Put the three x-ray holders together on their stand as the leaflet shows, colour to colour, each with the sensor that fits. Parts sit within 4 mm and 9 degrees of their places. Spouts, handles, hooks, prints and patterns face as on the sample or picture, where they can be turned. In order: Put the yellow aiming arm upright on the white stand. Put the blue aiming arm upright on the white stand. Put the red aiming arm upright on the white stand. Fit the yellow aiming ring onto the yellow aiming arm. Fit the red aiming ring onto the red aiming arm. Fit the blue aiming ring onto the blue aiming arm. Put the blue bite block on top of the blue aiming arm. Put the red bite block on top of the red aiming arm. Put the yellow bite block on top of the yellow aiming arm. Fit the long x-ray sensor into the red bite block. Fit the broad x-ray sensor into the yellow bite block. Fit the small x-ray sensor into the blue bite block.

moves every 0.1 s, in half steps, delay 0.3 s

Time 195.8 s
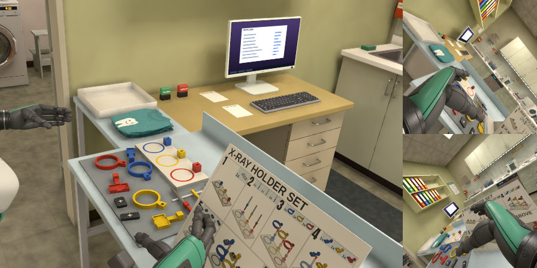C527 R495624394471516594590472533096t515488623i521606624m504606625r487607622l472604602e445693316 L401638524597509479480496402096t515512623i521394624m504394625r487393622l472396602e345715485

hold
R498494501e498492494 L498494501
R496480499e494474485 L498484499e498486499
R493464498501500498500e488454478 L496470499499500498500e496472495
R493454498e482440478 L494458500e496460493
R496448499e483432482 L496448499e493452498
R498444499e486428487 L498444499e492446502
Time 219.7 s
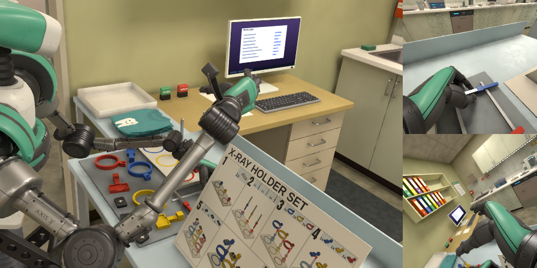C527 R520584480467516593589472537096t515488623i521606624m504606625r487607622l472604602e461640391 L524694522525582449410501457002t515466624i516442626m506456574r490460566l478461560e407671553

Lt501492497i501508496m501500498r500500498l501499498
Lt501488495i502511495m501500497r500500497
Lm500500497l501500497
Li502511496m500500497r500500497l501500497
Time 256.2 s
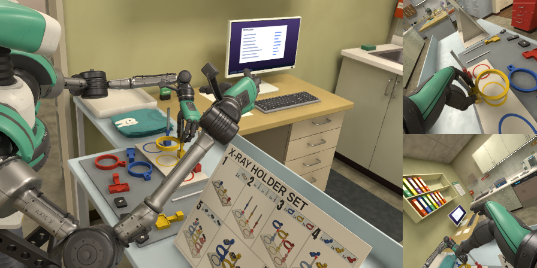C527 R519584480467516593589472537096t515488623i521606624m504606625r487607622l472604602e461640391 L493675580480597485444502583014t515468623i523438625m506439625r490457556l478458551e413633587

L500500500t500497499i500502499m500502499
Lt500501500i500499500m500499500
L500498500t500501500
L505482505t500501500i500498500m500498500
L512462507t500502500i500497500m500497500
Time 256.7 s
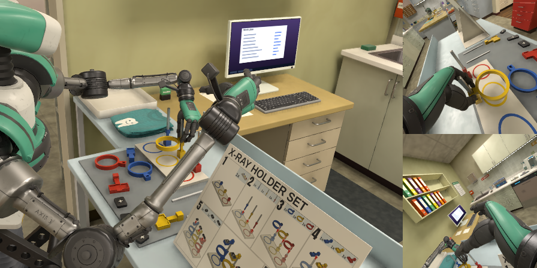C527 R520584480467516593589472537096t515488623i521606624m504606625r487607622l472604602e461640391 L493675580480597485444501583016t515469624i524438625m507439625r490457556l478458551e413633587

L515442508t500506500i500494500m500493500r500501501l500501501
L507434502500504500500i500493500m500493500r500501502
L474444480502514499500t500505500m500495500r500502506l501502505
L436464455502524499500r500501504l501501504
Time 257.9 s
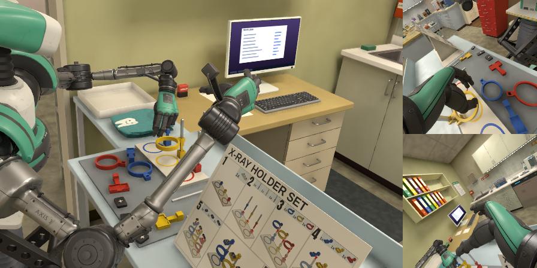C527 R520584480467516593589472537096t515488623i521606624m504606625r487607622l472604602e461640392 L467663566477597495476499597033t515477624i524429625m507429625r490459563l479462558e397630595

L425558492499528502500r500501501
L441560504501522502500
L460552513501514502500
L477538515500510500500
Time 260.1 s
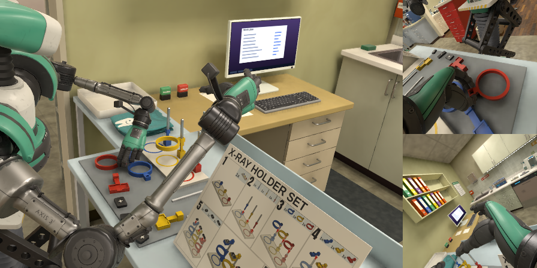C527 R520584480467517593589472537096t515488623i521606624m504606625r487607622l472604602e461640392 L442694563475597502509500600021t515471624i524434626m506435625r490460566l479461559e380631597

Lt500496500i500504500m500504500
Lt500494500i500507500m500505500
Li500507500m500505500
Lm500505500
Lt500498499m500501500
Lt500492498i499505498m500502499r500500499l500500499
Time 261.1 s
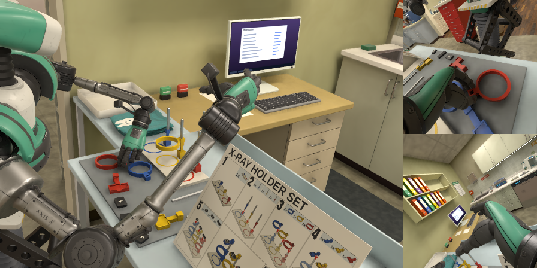C527 R520584480467517593589472537096t515488623i521606624m504606625r487607622l472604602e461640392 L442694563475597502509500600015t515470625i524439626m506439626r490460566l478461559e380631597

Ll500500498
Lr500500497l500500498
hold
L500498500r500500497l500499498
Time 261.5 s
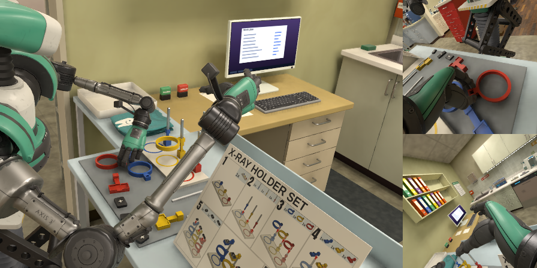C527 R520584480467517593589472537096t515488623i521606624m504606625r487607622l472604602e461640392 L442694563475597502509500600014t515468624i525440626m507439625r491460561l479461556e380631597

L500480500
L500460500500498500500
L504438499502494499500i498509497r499499499l500499498
L512422499500490500500
L529412498500484500500
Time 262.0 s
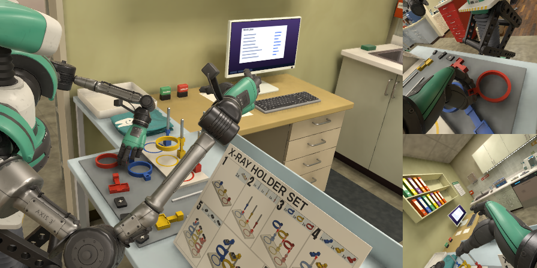C527 R520584480467517593589472537096t515488623i521606624m504606625r487607622l472604602e461640392 L442692563475597502509500600014t515468624i525440626m507439625r491460558l479460553e380630597

L545410498501480502500t503484495r500498499l500499499e523492500
L561414496501478502500
L571422495500478500500
L578432495500476500500
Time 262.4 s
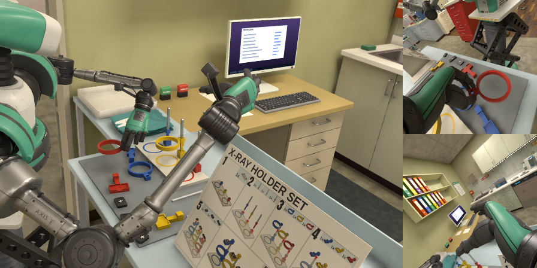C527 R520584480467516593589472537096t515488623i521606624m504606625r487607622l472604602e461640392 L446676562476597501500499600014t515468624i525440626m507439625r490459557l478459551e380626598

L583440494500474500500
L589446492500474500500
L592452493500474500500
L595458492500474500500
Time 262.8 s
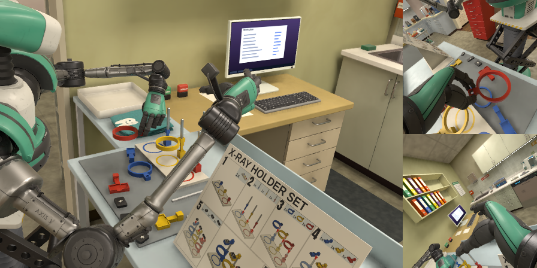C527 R520584480467516593589472537096t515488623i521606624m504606625r487607622l472604602e461640391 L461660561475597497483499599014t515468624i525440626m507439625r490458556l478458551e390628597

L597464492501474498500
L599470491501476498500e575480465
L600478493501476498500e574474461
L593488493502480499500e567474457
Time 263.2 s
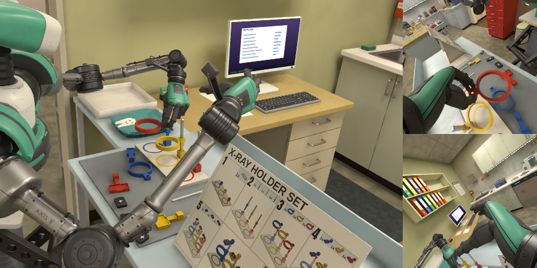C527 R520584480467517593589472537096t515488623i521606624m504606625r487607622l472604602e461640392 L481650560476597491465500594014t515468624i525440626m507439625r490458556l478458551e407629591

L581498494501482498500
L559512496501486498500
L539520498501490498500
L519518501
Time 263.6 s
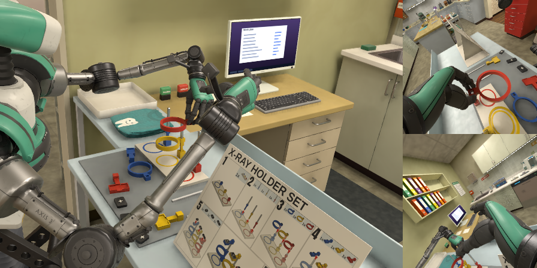C527 R520584480467517593589472537096t515488623i521606624m504606625r487607622l472604602e461640391 L501646558478597488450499587014t515468624i525440626m507439625r490458556l478458551e422624582

Lt504485495r500499499
hold
hold
L498500501497494503500
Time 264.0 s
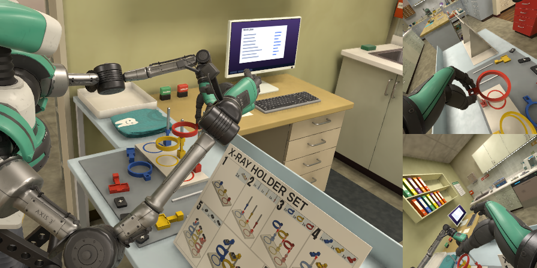C527 R520584480467517593589472537096t515488623i521606624m504606625r487607622l472604602e461640391 L508649558479597487445500584014t515468624i525440626m507439625r490458556l478458551e428623577

L499502502495488504500
L499508502
L498512501
L500512500
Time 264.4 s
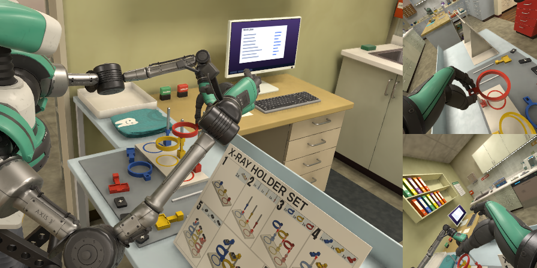C527 R520584480467516593589472537096t515488623i521606624m504606625r487607622l472604602e461640391 L508649558479597485443500582014t516468624i525440626m507439625r490457556l478458551e428623578

L500512500
L499514498
L499518498
L498522499
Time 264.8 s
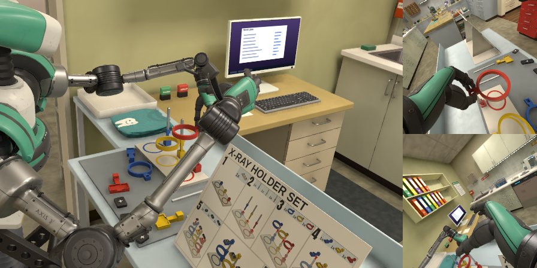C527 R520584480467517593589472537096t515488623i521606624m504606625r487607622l472604602e461640391 L508651558479596484441501581014t516468624i525440626m507439625r490457556l478458550e427625578

L498532499501500502500
L498544501
L498554501t501485496
L498558501
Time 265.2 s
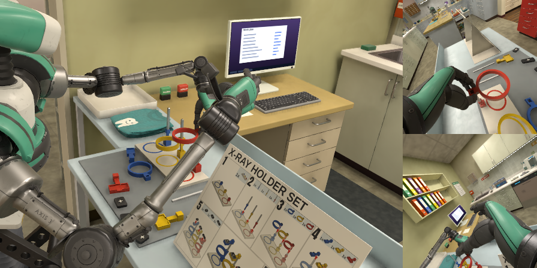C527 R519584480467516593589472537096t515488623i521606624m504606625r487607622l472604602e461640391 L508654557479596484441501581014t517468624i525439626m507439625r490457556l478458550e427626578

L499560502
L501558502
L500554500
L500546500
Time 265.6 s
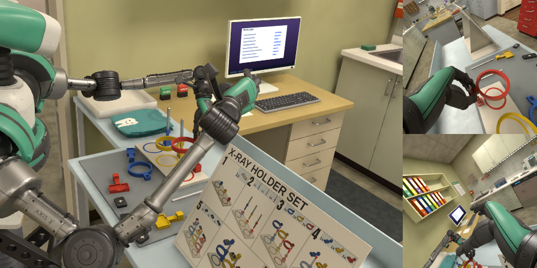C527 R520584480467516593589472537096t515488623i521606624m504606625r487607622l472604602e461640391 L508663557479596484441501581014t517468624i525439626m507439624r490457556l478458550e426630578

L498540501
L498532501
L498524501
hold
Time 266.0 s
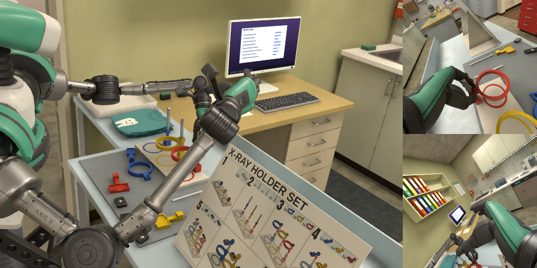C527 R520584480467516593589472537096t515488623i521606624m504606625r487607622l472604602e461640391 L508672557479596484441501581014t517468624i525439626m507439624r490457556l478458550e425633577

Lt500485496
hold
hold
L500504500t500492498i499505498m500502499
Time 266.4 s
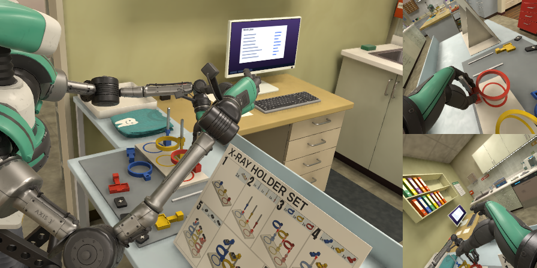C527 R519584480467516593589472537096t515488623i521606624m504606625r487607622l472604602e461640391 L508675557479596484441501581014t516468624i525439626m507439625r490457556l478458550e425634576

L500500500500498500500t501500500i500501500m500501500
Lt500501500i500499500m500499500
L500498500t500501500i500498500m500498500
L505482503t500502500i500498500m500498500
L513462509t500502500i500497500m500497500
L516438512t500507499i499491499m500492500r500502504l500502503
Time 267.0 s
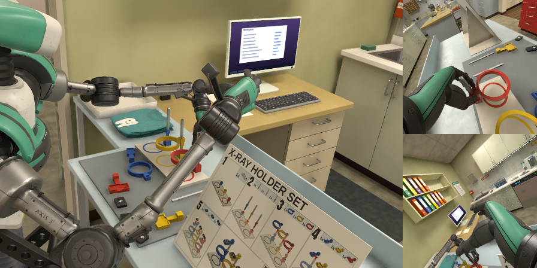C527 R520584480467516593589472537096t515488623i521606624m504606625r487607622l472604602e461640392 L508675557479596483440501580017t516470625i525438626m507438625r490457556l478458550e425635577

L511426511500504500500t499506499l500501503e522456496
L493430504500514500500r500502507l501502506e513462501
L474446495500524500500t499502500i500499500l501501503e504476505
L459468488500532500500r500500504l500500502
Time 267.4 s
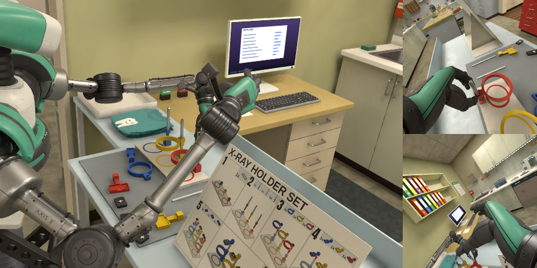C527 R520584480467516593589472537096t515488623i521606624m504606625r487607622l472604602e461640391 L511665559479596483440501580028t516475624i524431625m507432625r490458558l478459552e427631576

L452486484500536500500r500500502l500500502
L452496482500538500500r500500502
L453502482500538500500r500500502
L458506483500538500500l500500502
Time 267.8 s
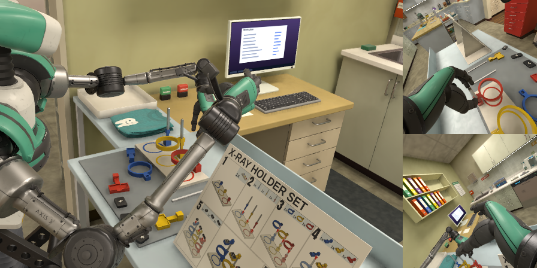C527 R520584480467516593589472537096t515488623i521606624m504606625r487607622l472604602e461640391 L505656558476596488456501590034t515478624i524429625m507429625r490459564l478460556e428625577

L458508483500538500500
L458510483500538500500
L460512484500538500500e493502506
L462514483498538501500e492494508
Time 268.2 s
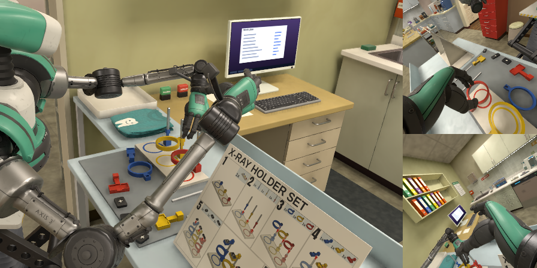C527 R520584480467516593589472537096t515488623i521606624m504606625r487607622l472604602e461640392 L495656555475597495482500598034t515478624i524429625m507429625r490459566l478461559e426628578

L462514483498538501500e492492508
L463514485500536500500e492490508
L463518485500536500500e492490508
L463520485500538500500e494492508
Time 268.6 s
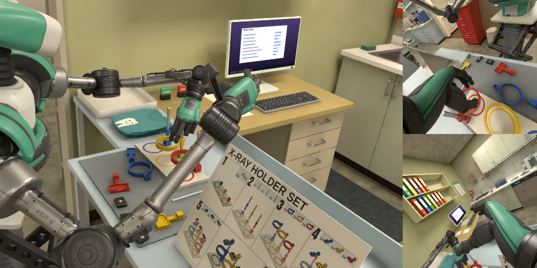C527 R520584480467516593589472537096t515488623i521606624m504606625r487607622l472604602e461640392 L487659551475597502510501599034t515478624i524429625m507429625r490459566l478460560e425628579

L463522485500538500500e494492508
L465524485500536500500e496492507
L465526485500536500500e496488507
L467530486500538500500e499490504
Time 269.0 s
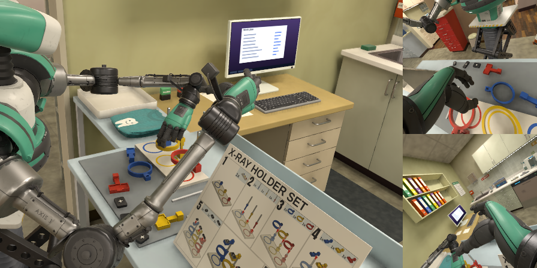C527 R520584480467516593589472537096t515488623i521606624m504606625r487607622l472604602e460640391 L479663549477597509537500593034t515478624i524429625m507429625r490459566l478460560e423626581

L467532486500538500500e501492502
L470538488500536500500e500494500
L472540489500536500500e502492499
L476544490500534500500e505494496
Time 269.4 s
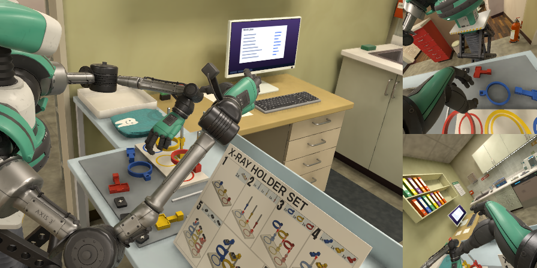C527 R520584480467516593589472537096t515488623i521606624m504606625r487607622l472604602e461640392 L472669546480597515561500579034t515478624i524429625m507429625r490459566l478460560e422624583

L483544492499530498500e507500494
L491536496499522498500e507498494
L495530497500516500500e509494493
L498518499e507494496
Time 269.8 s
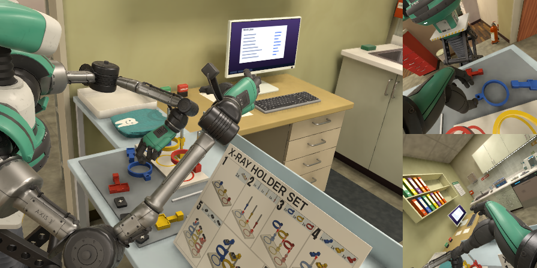C527 R520584480467516593589472537096t515488623i521606624m504606625r487607622l472604602e461640391 L467678544485597520579500561034t515478624i524429625m507429625r490459566l478460560e423623582

hold
hold
hold
L500508500500502500500t500498500i499501500m499500500
